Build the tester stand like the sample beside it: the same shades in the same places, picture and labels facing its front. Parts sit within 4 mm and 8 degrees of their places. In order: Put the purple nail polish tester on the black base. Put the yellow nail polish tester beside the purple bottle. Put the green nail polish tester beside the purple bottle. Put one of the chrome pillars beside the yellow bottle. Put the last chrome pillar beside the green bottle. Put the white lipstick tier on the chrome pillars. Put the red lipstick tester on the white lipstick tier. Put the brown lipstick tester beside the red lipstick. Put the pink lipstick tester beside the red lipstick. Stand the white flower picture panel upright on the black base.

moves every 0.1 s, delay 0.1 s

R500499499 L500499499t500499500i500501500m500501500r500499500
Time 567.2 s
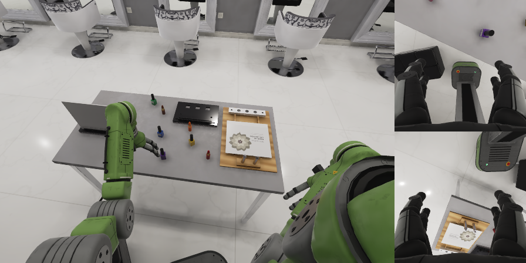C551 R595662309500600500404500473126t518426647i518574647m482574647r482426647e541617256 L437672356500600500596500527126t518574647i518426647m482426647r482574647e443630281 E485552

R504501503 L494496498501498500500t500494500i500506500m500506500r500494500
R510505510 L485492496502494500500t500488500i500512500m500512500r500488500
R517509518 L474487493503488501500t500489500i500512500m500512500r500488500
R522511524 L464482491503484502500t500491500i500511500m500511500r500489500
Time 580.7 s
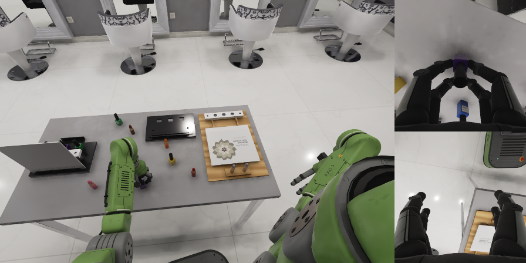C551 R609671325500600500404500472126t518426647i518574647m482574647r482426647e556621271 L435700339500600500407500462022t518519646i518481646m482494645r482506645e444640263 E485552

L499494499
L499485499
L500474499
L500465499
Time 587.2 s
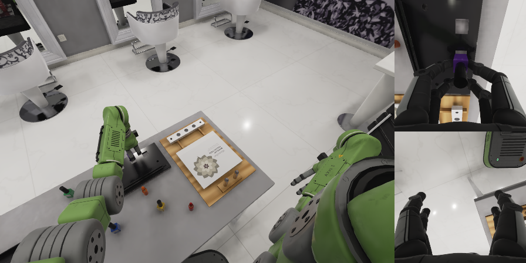C551 R609670325500600500404500472126t518426647i518574647m482574647r482426647e556621271 L424689368500600500440500580021t518519646i518481646m482494645r482506645e437619292 E485552

L497510498
L498513498
L499512499
L500512499
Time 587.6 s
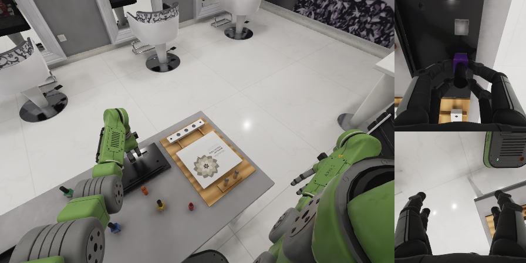C551 R610670325500600500404500472126t518426647i518574647m482574647r482426647e556621271 L423693368500600500440500580021t518519646i518481646m482494645r482506645e437618293 E485552

L500510499500500500500
L500507498
hold
hold
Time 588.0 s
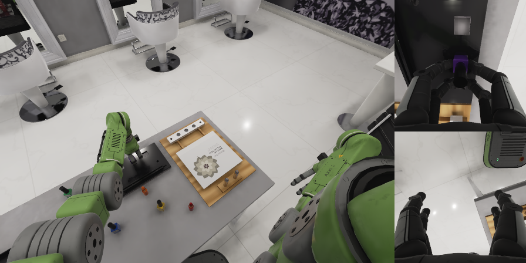C551 R609671325500600500404500472126t518426647i518574647m482574647r482426647e556621271 L423697368500600500440500580021t518519646i518481646m482494645r482506645e436617294 E485552

Lt500494498i500511497m500508497r500492497
Lt500498499i500504499m500503499r500497499
Lt500501500i500499500m500499500r500501500
Lt500501500i500499500m500499500r500501500
Lt500502500i500498500m500498500r500502500
Lt500502500i500498500m500498500r500502500
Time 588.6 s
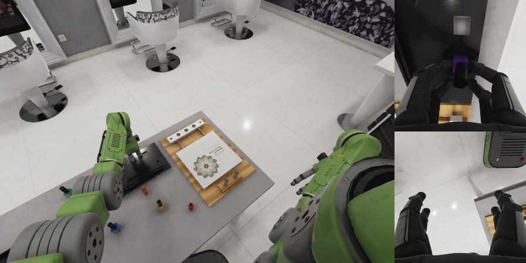C551 R609671325500600500404500472126t518426647i518574647m482574647r482426647e556621271 L423697368500600500440500580025t518520646i518479647m482492646r482508646e436617294 E485552

Lt500506500i500494500m500493500r500507500
Lt500511500i500489500m500481501r500519501
Lt500508500i500492500m500481501r500519501
Lt500503500i500496500
